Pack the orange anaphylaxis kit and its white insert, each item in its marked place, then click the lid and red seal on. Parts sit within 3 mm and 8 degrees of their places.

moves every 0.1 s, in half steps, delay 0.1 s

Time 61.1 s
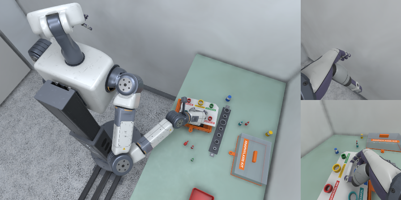C563 R560764371524571566595496470028t513517624i514576625m507545562r490543556l478542551e459730295 L395733513569567527536500407096t515512623i521394624m504394625r487393622l472396602e343762427

R490524497
hold
hold
hold
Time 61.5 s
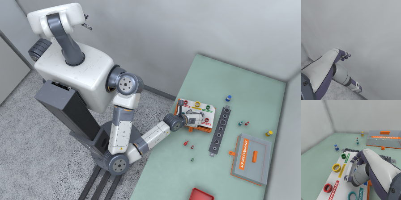C563 R559767370523571567596496471028t513517624i514575625m507545562r490543556l478542551e457730296 L395733513569567527536500407096t515512623i521394624m504394625r487393622l472396602e343763427

R500514502506500500500
R500526504512502503500
R500528502
R498520502
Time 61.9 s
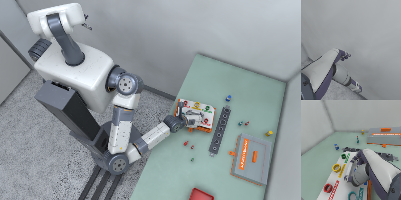C563 R559771371523567570595499470028t513517624i514575625m507545562r490543556l478542551e456732297 L395733513569567527536500407096t515512623i521394624m504394625r487393622l472396602e343763427

R496512502
R494504502
R496502500502500502500
R498504498502500506500
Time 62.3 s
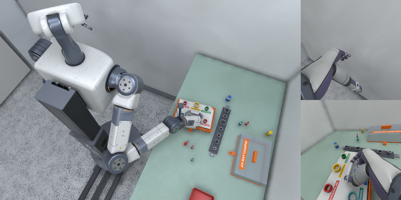C563 R558773371523567570595499470028t513517624i514576625m507545562r490543556l478542551e455733298 L395733513569567527536500407096t515512623i521394624m504394625r487393622l472396602e343763427

R500504496502500506500
R498502494
R498504496496500502500
R500508500492500502500
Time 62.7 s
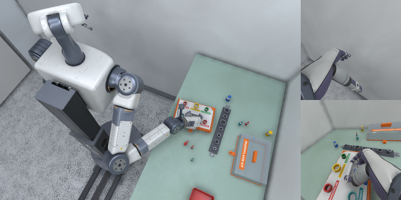C563 R558774370521568571595502470028t513517624i514576625m507545562r490543556l478542551e456732296 L395733513569567527536500407096t515512623i521394624m504394625r487393622l472396602e343763427

R502514504
R502516502496500502500
R502510502
hold
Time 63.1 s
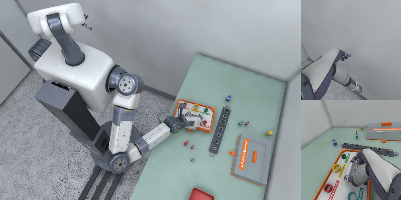C563 R558777371520571568595502470028t513517624i514576625m507545562r490543556l478542551e457733298 L395733513569567527536500407096t515512623i521394624m504394625r487393622l472396602e343763427

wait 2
R500502500t502515497i502485497
Rt500501500i500499500
Rt500498500i500502500
Rt500496500i500504500
Rt500491500i500509500m500499503r500499502l500499501
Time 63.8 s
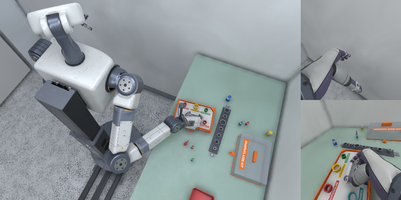C563 R558777371520571568595502470032t513515624i515578625m507545562r490543556l478542551e457734298 L395733513569567527536500407096t515512623i521394624m504394625r487393622l472396602e343763427

Rt501493500m500499506r500496504l501497503
Rt501497500i500503500r500499505l501498506
Rm500500506r500499503l501498505
R500494500t501501500m500500506r500501505l500500502
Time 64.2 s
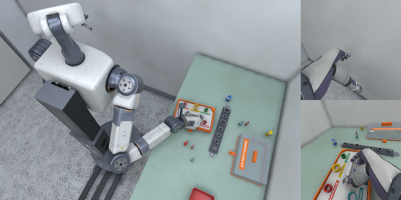C563 R558777371520571568595502470042t514508624i515585625m507544567r490540559l479540554e457734298 L395733513569567527536500407096t515512623i521394624m504394625r487393622l472396602e343763427

R500484500l500500502
R500474500m500500503
R500464500r500500502l501499502
R500462500l500500502
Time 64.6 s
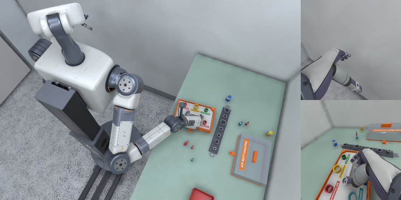C563 R558774371520571568595502470040t515509624i515584625m507544573r490541564l478539558e458733297 L395733513569567527536500407096t515512623i521394624m504394625r487393622l472396602e343763427

R500466500r500499501
R500478500l500500501
Rr500499501
R500498500
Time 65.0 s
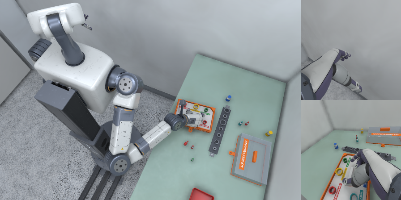C563 R558768371520571568595502470040t515509624i515584625m507544574r490541566l478539559e459730295 L395733513569567527536500407096t515512623i521394624m504394625r487393622l472396602e343763427

hold
hold
R529492492500506500500e522506499
R561484484500516500500e544520505
R590476477498528500500
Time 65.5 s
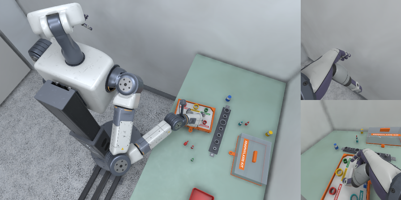C563 R562766370522571567594502467040t515509624i515584625m507544574r490540566l479539560e463732295 L394733513569567527536500407096t515512623i521394624m504394625r487393622l472396602e343762427

R602472474498538500500t500505500i500494500
R608468473498546500500t500512500i500488500e583568553
R608468473496552502500i500489500e598564562
R608468475496558502500t500508500i500495500e610558573
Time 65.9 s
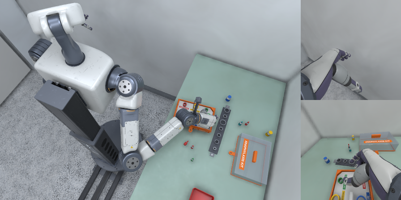C563 R580761365536571560584502446033t515514624i515578625m507544574r490540566l479539560e474741302 L395733513569567527536500407096t515512623i521394624m504394625r487393622l472396602e343763427

R610470475496564502500t500502500i500498500e619548583
R612474475496566502500t500498500i500498500e629530586
R614478475496566504500t500504499i501492499m500500499r500500499l500500499e633510588
R614486475498564504500t500501500i500499500m499500500r499500500l501500500e631492586
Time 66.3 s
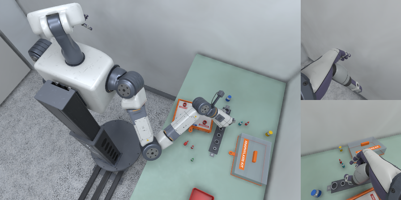C563 R606755358558574535550501414023t515520624i515572625m507544574r490540566l479539560e504751322 L395733513569567527536500407096t515512623i521394624m504394625r487393622l472396602e343762427

R616488475498564502500t500501500e629474586
R618492475496560502500m500500501e625458586
R618490477496554504500e619442583
R610492477498544504500e605432579
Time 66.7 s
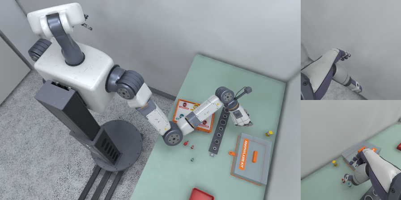C563 R627753352565575510514501401021t515521624i515571625m506544574r490540566l479539560e524746335 L395733513569567527536500407096t515512623i521394624m504394625r487393622l472396602e343762427

R600490476498536502500e592426572
R583492479500526500500
R565494482500516500500
R537498490500508500500
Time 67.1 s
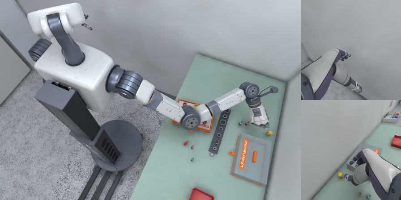C563 R647751347564576493488500401021t515521624i515571626m506544574r490540566l479539560e543732349 L395733513569567527536500407096t515512623i521394624m504394625r487393622l472396602e343763427

hold
hold
R500500500
hold
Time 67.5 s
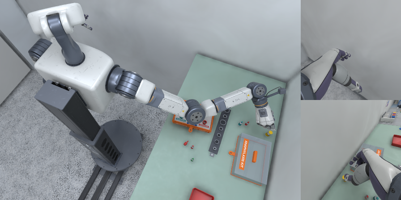C563 R652751345564576490484500401021t515521624i515571626m506544574r490540566l479539560e546728353 L395733513569567527536500407096t515512623i521394624m504394625r487393622l472396602e343763427

R500504500 L500504500
R500516500e500514498 L500516500e500514500
R500532500e500530500 L500532500e500532502
R500546500e500544500 L500546500e500544498
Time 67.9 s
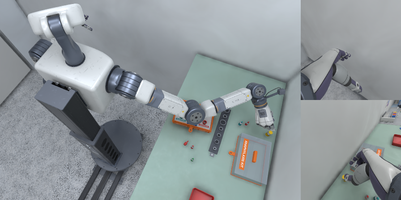C563 R652753345564576490484500401021t515521624i515571626m506544574r490540566l479539560e546728353 L395735513569567527536500407096t515512623i521394624m504394625r487393622l472396602e343763427

R502554502e500546502 L502554500e501546490
R500552502e500544502 L500552500e500546492
R500548500e500544502 L500548500e500546496
R500540500e500542500 L498540500e500542502
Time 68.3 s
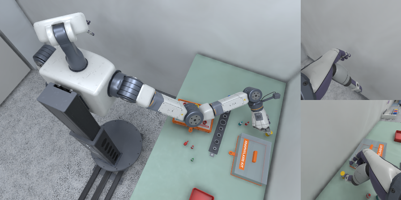C563 R652764346564576490484500401021t515521624i515571626m506544574r490540566l479539560e546738353 L395746513569567527536500407096t515512623i521394624m504394625r487393622l472396602e343773425

R500542500e500542500 L500542500e500542502
R500540500e500542500 L500540500e500542502
R500540500e500542500 L500540500e500542502
R500532500e502540498 L500532500e499540510
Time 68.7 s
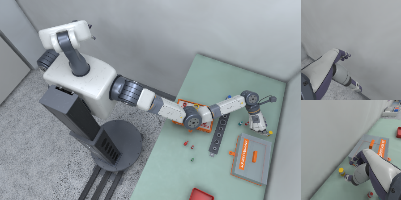C563 R652772345564576490484500401021t515521624i515571626m506544574r490540566l479539560e546746353 L395754513569567527536500407096t515512623i521394624m504394625r487393622l472396602e343781425

R500520500e502528498 L500520500e499530514
hold
hold
hold
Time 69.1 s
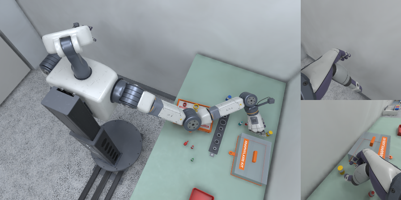C563 R652776346564576490484500401021t515521624i515571626m506544574r490540566l479539560e546752353 L395757513569567527536500407096t515512623i521394624m504394625r487393622l472396602e343787427

hold
hold
R518516497
R536532496498500502500
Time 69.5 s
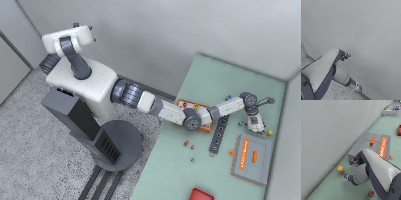C563 R652776345564576490484500401021t515521624i515571626m506544574r490540566l479539560e546752353 L395758513569567527536500407096t515512623i521394624m504394625r487393622l472396602e343787427

R542536495
R536530496
R526520496
R516510497t500505500i500495500
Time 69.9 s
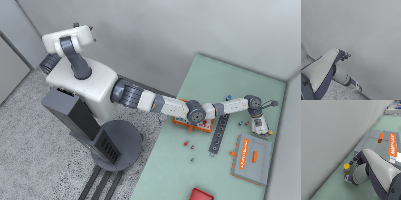C563 R660783344563577489484499401021t515521624i515571626m506544574r490540566l479539560e551745361 L395758513569567527536500407096t515512623i521394624m504394625r487393622l472396602e343787427

R508506498
R504504500t500505500i500494500
Rt500504500i500494500
Rt500504500i500494500
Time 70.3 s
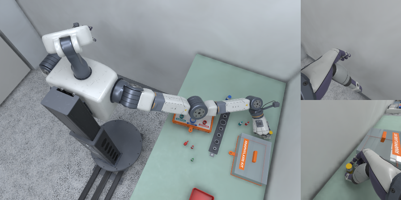C563 R662784344563577490484499401013t515527624i515566626m506544574r490540566l479539560e553740364 L395758513569567527536500407096t515512623i521394624m504394625r487393622l472396602e343787427

Rt500504500i501494500
Rt500501500i500498500
Rt500507498i501492497m500500499r500500499l500500499
Rt501513496i502486495m500500497r500500497l500500497
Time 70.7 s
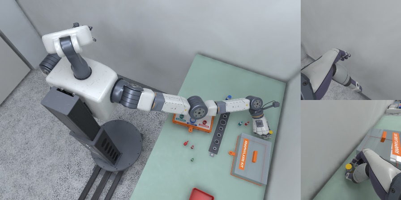C563 R662784344563577490484499401010t515528625i515562626m506544574r490540566l479539560e553740364 L395758513569567527536500407096t515512623i521394624m504394625r487393622l472396602e343787427

Rt502517495i503483494l501500497
Rt502517495m500500497r500500497
Rt502518495m500500497r500500497l501501497
R498486500m500500497
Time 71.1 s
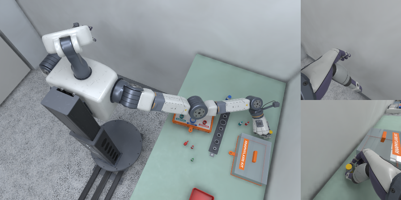C563 R662784344563577490484499401008t515529624i516560625m507544571r490540563l479539557e553740364 L395758513569567527536500407096t515512623i521394624m504394625r487393622l472396602e343787427

R496458502500496500500m500500497r500500497l500500498
R486444505500492500500i503483494m500500497r500501497l500500498
R469448510500486500500
R453462517500478500500t502517495m500500497r500501498l500501498
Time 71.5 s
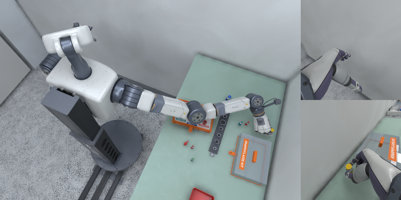C563 R659775345564577493490499401008t515530624i516561626m507544567r490540559l479540553e550747356 L395758513569567527536500407096t515512623i521394624m504394625r487393622l472396602e343787427

R437474522500470500500
R426480526500464500500m500500497r500501498
R416482529502456500500
R404480534502444500500m500501498r500501499l500501499e417562423
